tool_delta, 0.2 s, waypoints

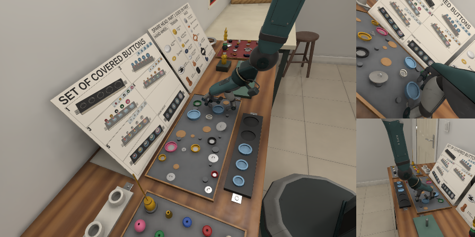R 101 455 523, -2 100 1, -93 -2 38, 33, tips 16 14 109, 15 80 109, 6 44 74. Camera 474, -8 68 73, 99 12 0

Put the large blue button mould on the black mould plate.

R500500512500501499501t500500500i500500500m500500499
